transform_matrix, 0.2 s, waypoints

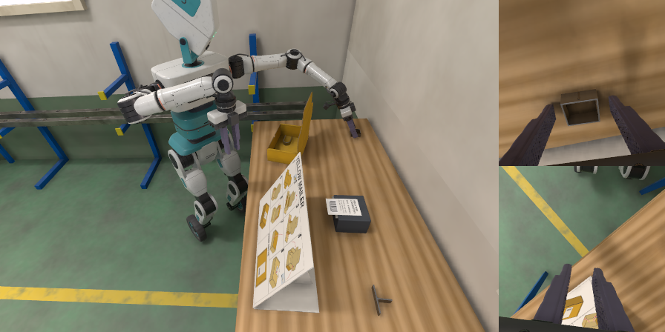R 494 -115 252, 0 0 -100, 3 100 0, 31. L 564 615 22, 34 30 -89, -66 75 0, 78. Base. Camera 1154 -515 820, -62 44 -65, 63 78 -7
right matrix: -1.000 0.025 -0.002 0.494 0.025 1.000 0.000 -0.115 0.002 0.000 -1.000 0.252; gripper: 0.031
left matrix: -0.668 -0.663 0.338 0.564 -0.593 0.749 0.296 0.615 -0.449 -0.002 -0.893 0.022; gripper: 0.078
base: 0.000 0.000 0.000

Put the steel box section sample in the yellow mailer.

right matrix: -1.000 0.025 -0.002 0.494 0.025 1.000 0.001 -0.115 0.002 0.001 -1.000 0.252
left matrix: -0.667 -0.663 0.340 0.565 -0.592 0.749 0.297 0.616 -0.451 -0.003 -0.892 0.020
